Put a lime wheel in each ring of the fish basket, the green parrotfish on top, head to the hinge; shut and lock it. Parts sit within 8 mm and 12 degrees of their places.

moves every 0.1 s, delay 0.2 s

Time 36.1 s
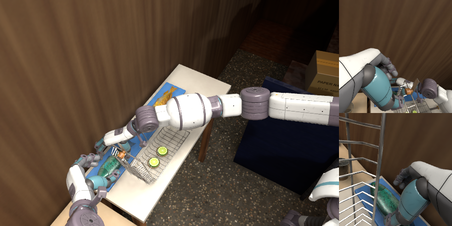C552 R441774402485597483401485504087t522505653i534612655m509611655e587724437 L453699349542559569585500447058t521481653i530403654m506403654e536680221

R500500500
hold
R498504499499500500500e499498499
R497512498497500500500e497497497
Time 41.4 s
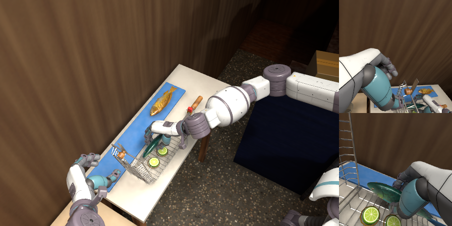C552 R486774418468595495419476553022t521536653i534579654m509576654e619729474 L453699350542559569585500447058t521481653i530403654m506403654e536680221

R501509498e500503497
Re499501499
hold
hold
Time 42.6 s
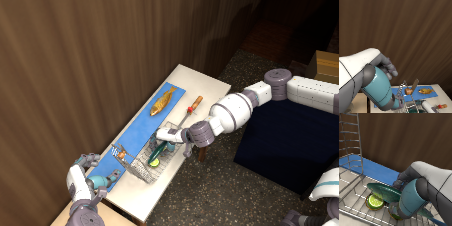C552 R489782416469595496419476553021t522536653i534579654m509576654e622735474 L453699350542559569585500447058t521481653i530403654m506403654e536680221

hold
R498500498499500500500
R497499496
Rt499510498m499493497
R499499498
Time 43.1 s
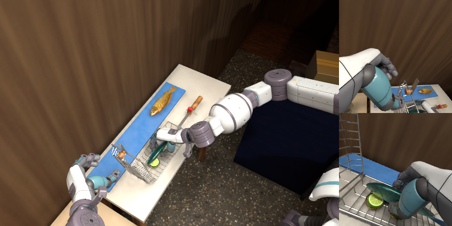C552 R489783416469595495419476553021t523536653i534579654m509576654e622735474 L453699350542559569585500447058t521481653i530403654m506403654e536680221

hold
hold
hold
R499501500499501499500t500508498i500498499m500495498
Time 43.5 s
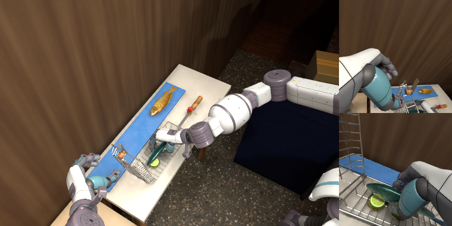C552 R489783415469595495419476553021t522536653i534579654m509576654e622735473 L453699350542559569585500447058t521481653i530403654m506403654e536680221

R499502500498501497500t500503500i500499500m500498500e496495500
R499503501496500494500t500499500i500501500m500501500
R498504501495500492500
R498505501495500492500i500501500m500501500
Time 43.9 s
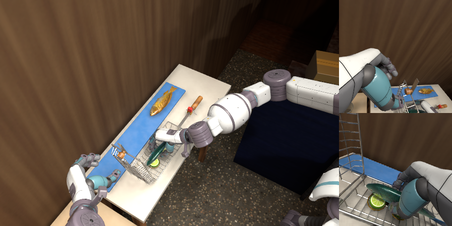C552 R489783415471596493418479554023t522535653i534579654m509577654e621735473 L453699350542559569585500447058t521481653i530403654m506403654e536680221

R498504501496500493500t500500499i500502500m500501500
R499503501497500495500t500498500i500503500m500503500
R499501501497500496500t500493500i500507500m500509500
Rt500489500i500510500m500513500
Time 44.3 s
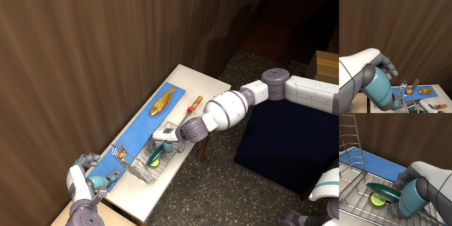C552 R488785415482597487417492555026t522533653i534581654m509579654e619733472 L453699350542559569585500447058t521481653i530403654m506403654e536680221

Rt499485500i500511500m500513500
Rt499483499i500511500m500512500
Rt499483499i500511500m500511500
Rt500486499i500509500m500508500
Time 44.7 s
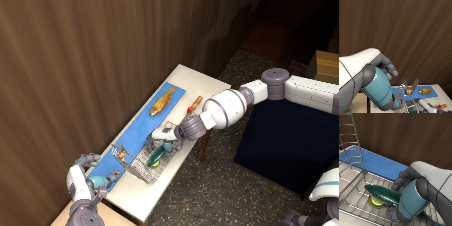C552 R488785416484598485417495555053t521519653i534592654m509593654e618732472 L453699350542559569585500447058t521481653i530403654m506403654e536680221

Rm500505500
Rt500503500
R500500500t500508501m500504500
R501496499t500505501i500498500m500501500
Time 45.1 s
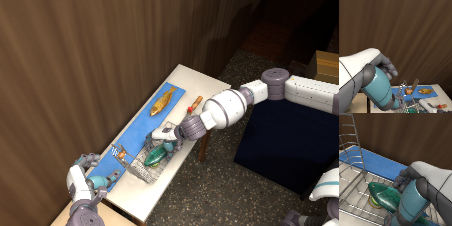C552 R488785415484598485417495555077t521504652i534602654m509600654e618732472 L453699350542559569585500447058t521481653i530403654m506403654e536680221

R502491499t501509501i499496500m500498500
R502483499t501503500i500501500m500500501e498490504
R501478500t500502500i500502500e497487504
R500478500m500502500e497488503
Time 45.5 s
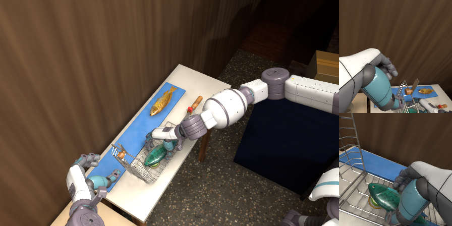C552 R489783415484598485417495555067t521513653i533600654m509601654e618731472 L453699350542559569585500447058t521481653i530403654m506403654e536680221

R500485500e498492502
R500493500
hold
hold
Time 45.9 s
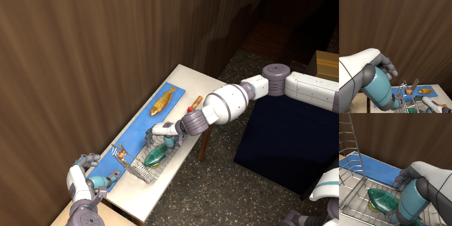C552 R489775415484598485417495555069t521513653i534603654m509602654e617727474 L453699350542559569585500447058t521481653i530403654m506403654e536680221

hold
R500502500505504497500
R500505501509508494500
R499508499512510492500
R499511500512510492500
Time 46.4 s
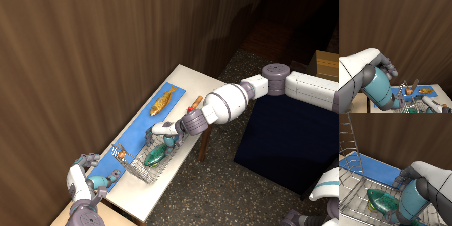C552 R489775416485598488418495557069t521513653i534603654m509602654e616726473 L453699350542559569585500447058t521481653i530403654m506403654e536680221

R499514499509507494500
R500516500e491501490
R500515501502501499500e497503496
R500510501e499503498
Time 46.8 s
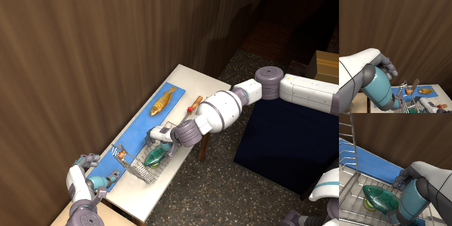C552 R489779416494600503425494566069t521513653i534603654m509602654e607725466 L453699349542559569585500447058t521481653i530403654m506403654e536680221

hold
R500501499
hold
hold
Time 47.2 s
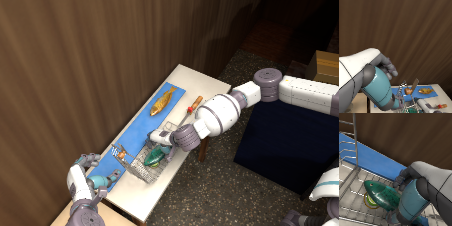C552 R489784417495600505426493566070t521513653i534603654m509602654e606726464 L453699350542559569585500447058t521481653i530403654m506403654e536680221

Rt500503500i500498500m500498500
R500501500499499501500t500506500i500494500m500495500
Rt500509500i500491500m500492500
R500501500500500500500t500505500i500494500m500494500
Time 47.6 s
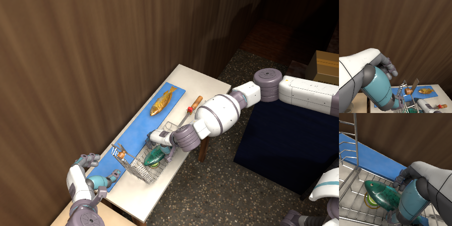C552 R489784416495600505425493566067t521514653i534602654m509602654e606726464 L453699350542559569585500447058t521481653i530403654m506403654e536680221

Rt500502500i500501500m500501500
R500500500t500503500i500502500m500502500
hold
Rt501506500i500497500m500497500
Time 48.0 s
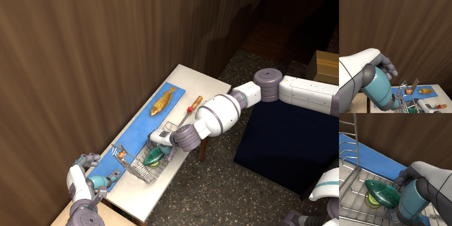C552 R489784416494600505425493566058t521519653i534597654m509597654e607726465 L453699350542559569585500447058t521481653i530403654m506403654e536680221

Ri500496500
Rt500505500m500496500
Rt500505500i500496500m500496500
Rt500504499
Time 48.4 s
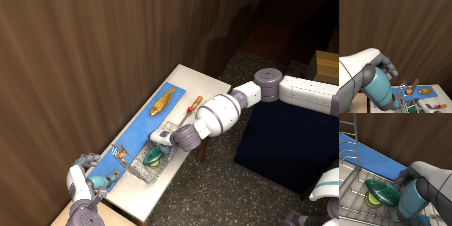C552 R489784416494600505425493566052t522523653i534595654m509595654e607726465 L453699350542559569585500447058t521481653i530403654m506403654e536680221

Rt500504499i500495499m500496499
R500501499500498500500t500504499
R499501499500496500500i499496500
R499500499500494500500
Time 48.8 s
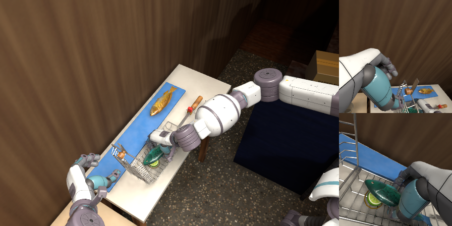C552 R489784416494600505425493566047t522525653i534593654m509593654e607726465 L453699350542559569585500447058t521481653i530403654m506403654e536680221

R499500498499494500500t500503500m500498500
R499500498499493499500t500503500i500497500m500498500
R499500498500493500500t500503500i500496499
R499500499500494500500m500498500
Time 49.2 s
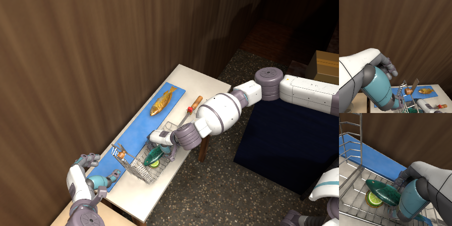C552 R489784416494600504420493560044t522527653i533592655m509591654e608726466 L453699350542559569585500447058t521481653i530403654m506403654e536680221

R499501499500494500500
R499500499499495500500t499501500i500497500
Rt499500500i500498500
Rm500501500
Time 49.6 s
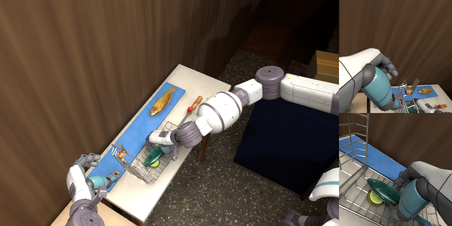C552 R488784415494600504415493552043t522527653i533591654m509590654e609725467 L453699350542559569585500447058t521481653i530403654m506403654e536680221

Rt500499500
hold
Ri500499500
hold
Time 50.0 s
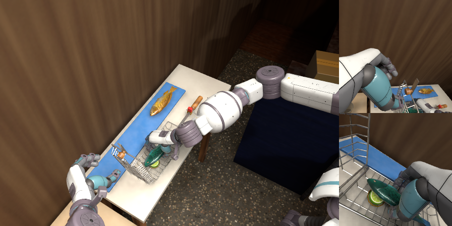C552 R488784415494600503414493551044t521526653i533591654m509590654e609725468 L453699350542559569585500447058t521481653i530403654m506403654e536680221

hold
R500501499501499499500i500499500
Rt500499500i500501500m500501500
hold
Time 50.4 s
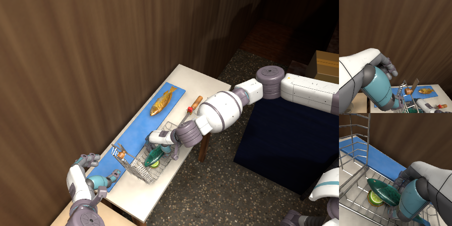C552 R488784415494600503414493551045t521526653i533592655m509590654e609725468 L453699350542559569585500447058t521481653i530403654m506403654e536680221

R500498500t500498500i500501500m500502500
R500493501i500501500m500502500e498493502
R500486501t500494500i500504500m500505500e498490503
R499480501t500490500i500509500m500508500e498488503
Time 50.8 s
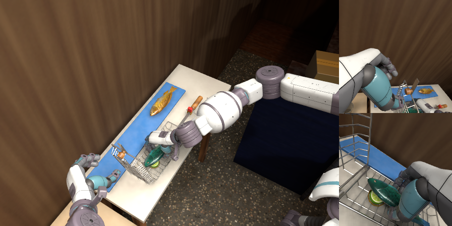C552 R488784415494600504414493551049t521524653i533594655m509592654e609725468 L453699350542559569585500447058t521481653i530403654m506403654e536680221

R500480500t501489500m500508500e498490502
R500483500t501494500i500505500m500506500e498491502
R500489500i500501500
hold
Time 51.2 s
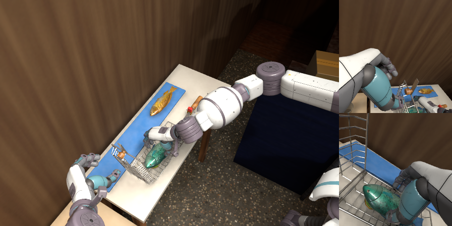C552 R488776415494600504414493551067t521514653i533602655m509600654e608721469 L453699350542559569585500447058t521481653i530403654m506403654e536680221

Rt500501500
hold
hold
L502505505
L504511511
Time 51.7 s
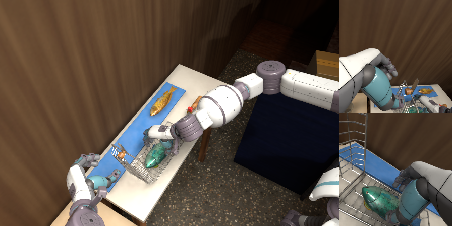C552 R488774415494600504414493551068t522514653i533602655m509602654e608719469 L453699350542559569585500447058t521481653i530403654m506403654e536680221

L505514514500501500500
R500500500 L504512511
L502507506
hold
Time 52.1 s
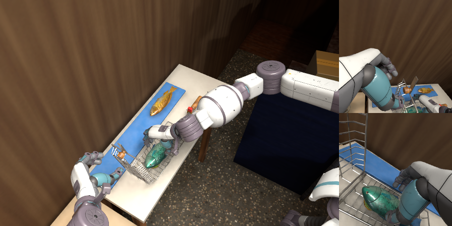C552 R488774415494600504414493551068t522514653i533602655m509602654e608719469 L455703354543559568585500447058t521481653i530403654m506403654e535681222

L501500500
hold
hold
hold
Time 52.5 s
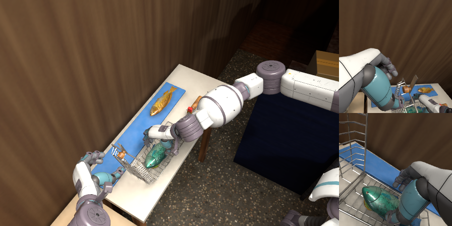C552 R488774415494600504414493551068t522514653i533602655m509602654e608719469 L455704355543559568585500447058t521481653i530403654m506403654e534682222

R505498509499497501500t500504500i500497500m500497500 L502503505t500496500i500503500m500503500
R512495519498494503500t500507500i500493500m500493500 L505505510t500495500i500505500m500505500
R521491533496490505500t500510500i500490500m500490500e542497536 L508508515500500499500t500495500
R528489542495486506500t500502500i500499500m500499500e555495543 L509508519t500496500i500504500m500505500
R532487549494484507500t500507500i500497500m500498500e565493545 L510510520t500496500i500504500m500505500
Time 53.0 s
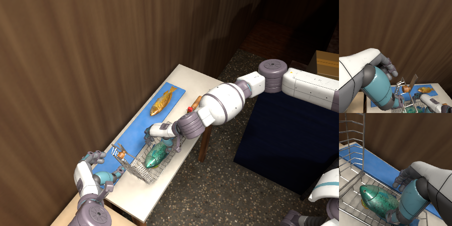C552 R490773418493600503412492547062t522517653i533599655m509599654e612720473 L456705356543559568585500447053t521479653i530405654m506405654e534682222

R533488550494483507500t499500500i500498500m500498500e569493541 L510510519i500504500m500505500
R532489551494483508500t500503500i500495500m500496500e569491536 L507508513t500496500i500504500m500505500
R533493551494483507500i500499500m500499500e566488530 L505506509t500496500i500504500m500505500
R534498551494483507500t500509499i500496500m500497500e563486525 L502503505t500496500i500504500m500505500
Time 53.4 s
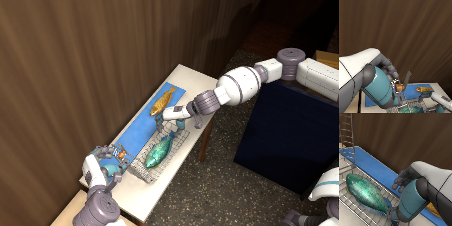C552 R502769436484599494405486528050t522524653i533594655m509594654e636717490 L460709364543559568585500447043t521474653i530410654m506411654e532685225

R533499551494484507500t500501500i500499500m500498500e557483520 Lt500496500i500504500m500505500
R530503546494486506500t500504500i500496500m500497500 Lt500496500i500504500m500505500
R525504541495487506500t500497501i500501500m500500501 Lt500496500i500504500m500505500
R523507537495488505500t500498500 Lt500496500i500504500m500505500
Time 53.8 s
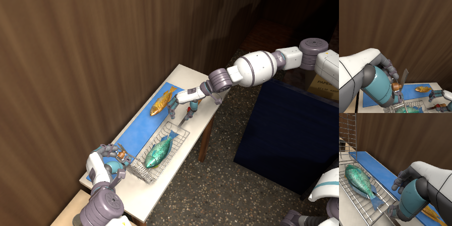C552 R515767456477596483403478506042t522528653i533590655m509591654e662712501 L461711367543559569585500447033t521470653i530415654m506418654e531686225

R523509537495489505500m500501500 Lt500496500i500504500m500505500
R524511537496489505500 L500501500t500496500i500504500m500505500
R525514538496489505500 Lt500495500i500504500m500505500
R526517539496488505500 Lt500495500i500504500m500505500
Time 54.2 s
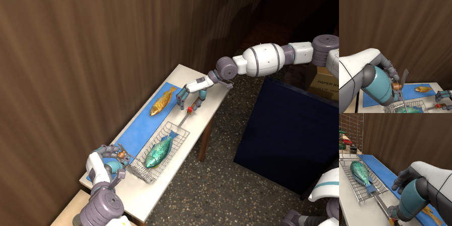C552 R525769471474592472405471491045t521526653i533591655m509591655e675711503 L461711366543559569585500447023t522465653i530420654m506424654e531686225

R523517534496489505500e512536488 L502499504499500500500t500501500i500504500m499500500
R517513525497492503500e506526490 L506496510498500501500t500501500i500505500
R510509514499495502500 L513494520497500502500t500493498i500503499m500504498
L519491529495500503500t501485497i500505498m501506498
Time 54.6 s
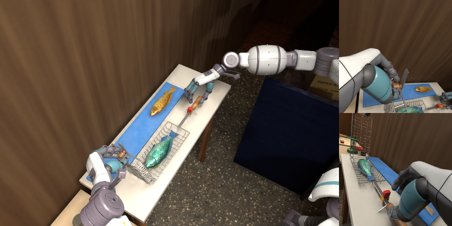C552 R535775487472589463410463478045t521525653i533591655m509591654e683726500 L461711367543559568585500447017t522463654i530424655m506427655e531686226

L525492538493500504500i500504498
L528492545492500505500t501488497i500505498
L531496549492500505500
L531500550492500505500m500507497e476514536
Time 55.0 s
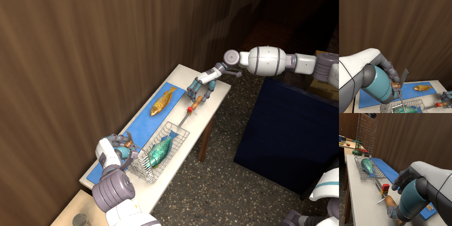C552 R537777490472588461412461474045t521525653i533591655m509591654e684730498 L468708378541565564585499447014t522460653i530426654m506426655e527690231

L531504550492500506500
L531507549492500506500
L531512549492500505500t501489497i500506498
L531516548492500505500t501488496i500508497
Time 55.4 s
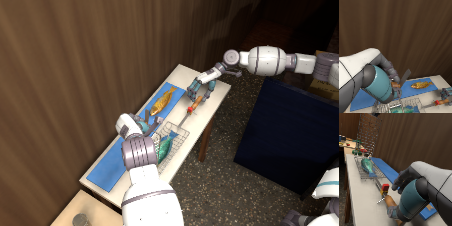C552 R537777490472588461412461475045t521525653i533591655m509591654e684729498 L480708398536575556585499447013t522460653i530426654m506427655e517696245

L530520546491500506500t501486496i499509497m501507497
L529523545491500506500t501485496i499509497e483511552
L528527543492500506500
L527531541492500505500
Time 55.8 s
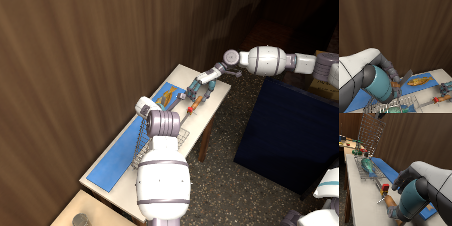C552 R537777490473588461411461475045t521525653i533591655m509591654e684729498 L492714417530584546585499447012t522459653i530426654m506427655e508703266

L526535539492500505500
L524538537492500506500
L522542535492500506500
L521545532492500505500
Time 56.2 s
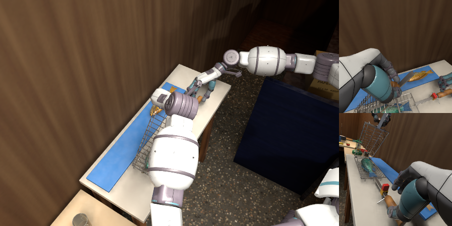C552 R537777490473588461411461475045t521525653i533591655m509591654e684729498 L503727434523591535585499447012t522459653i530426654m506427655e503708288

L519548528491500505500
L517550525491500505500
L515552522492500505500
L513554518492500505500
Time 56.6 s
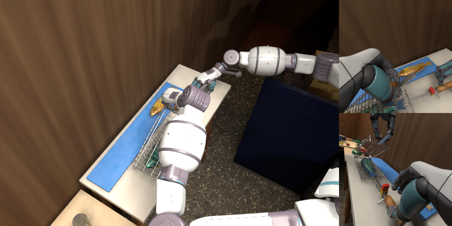C552 R537777490473588461411461475045t521525653i533591655m509591654e684729498 L511745447516596524585499447011t522459653i530426654m506427654e503714306

L510551514493500505500
L507544510494500504500
L504535506495500503500
L502525503496500502500
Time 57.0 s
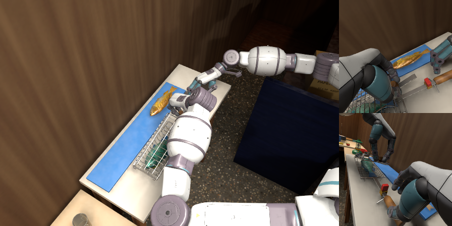C552 R537777490472588461411461475045t521525653i533591655m509591654e684729498 L516765454508599513585500447011t522459653i530426654m506428654e506722320

L501518501497500502500
L501514500
R500500500 L500511500499500501500
L500509499
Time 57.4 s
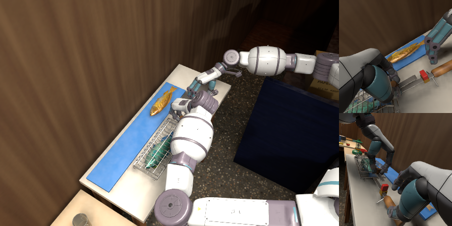C552 R537777490472588461411461475045t521525653i533591655m509591654e684729498 L518777456505600506585500447011t522459653i530426654m506428654e508725325

L500507499499500500500
L500507499499500500500
L500506500499500501500
L500506500
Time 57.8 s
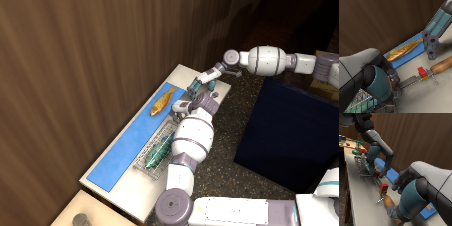C552 R537777490472588461411461475045t521525653i533591655m509591654e684729498 L518781456504600505585500447011t522459653i530426654m506428654e508727326

L499504500
hold
hold
hold
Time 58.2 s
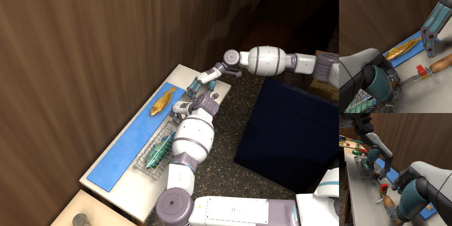C552 R537777490472588461412461475045t521525653i533591655m509591654e684729498 L518782457502600504585500447011t522459653i530427654m506428654e509727327

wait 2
R499507496500501499500
R499513491500502499500
R497516485
R494512483500502500500
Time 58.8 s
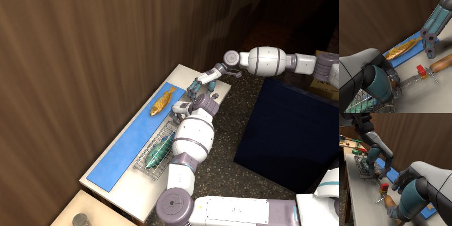C552 R537779489473588461411462475045t521525653i533591655m509591654e684730498 L518782457502600504585500447011t522459653i530427654m506428654e509727327

R491507482 Lt502485495
R489502483e493499500
R488500482e491498500
R488500482e491499500
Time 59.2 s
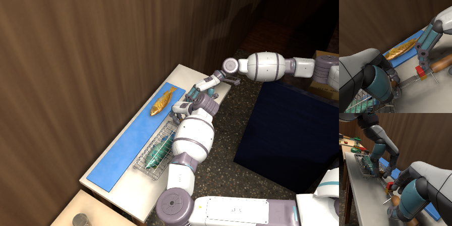C552 R535783482472588462410462477045t521525653i533591655m509591654e684732497 L518782457502600504585500447011t522459653i530427654m506428654e509727327

R489501484i501501500e492500500
R491501487
R493500490
R495500493
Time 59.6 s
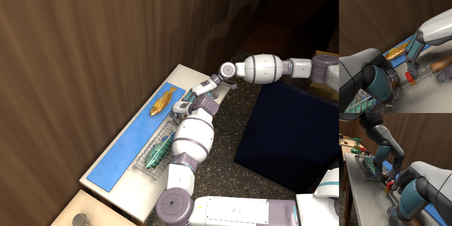C552 R531783475472588462410462477045t521525653i534590655m509591654e680732497 L518782457502600504585500447011t522459653i530427654m506428654e509727327

R497500495
Ri501504501
Ri501505501
Ri502506501
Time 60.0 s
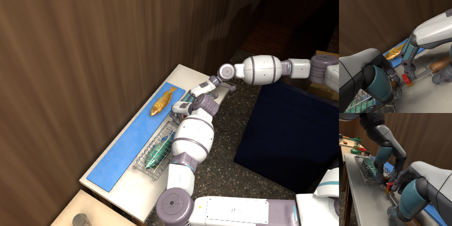C552 R529783473472588462410462478043t521525653i533587654m509591654e679732497 L518782456502600504585500447011t522459653i530427654m506428654e509727327

R499500499i502507501 L501503500t501488497i500506498m500504499
R502497504i502508501 L501501501t500496499i500502500m500501500
R505492510i502508501 L501500501t500501500i500499500m500499500
R509484516i501507501 L501499501
R512478519i500501500 Lt500501500i500499500
R514472519i499497499e513483507 Li500499500m500499500
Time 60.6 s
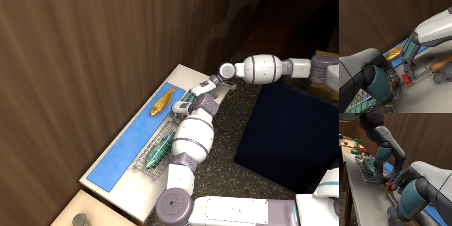C552 R530782475472588462410462477046t521525653i534593655m509591654e679731497 L518782456502600504585500447013t522460653i530426654m506428654e509727327

R514467519i499496499e513481507 L501499500t500503500i500497500m500497500
R514464519e513481507 L501492500t500507500i500493500m500491500
R513465518e512483506 L501485499t500510500i500489500m501488499
R512469515e510485505 L500473497t500510500i500488501m501486500
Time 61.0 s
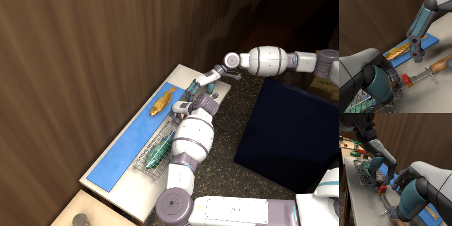C552 R535770483472588462410462477046t521525653i534592654m509591654e685725500 L518782457503600504585500447017t522462653i530424654m506425655e509727327

R509474513e508488504 L499464494t500506500i500493500m500492500
R507482509e505492503 L500457489i500497500
R504488506e503495502 L500457485499500500500
R502493503 L500459484
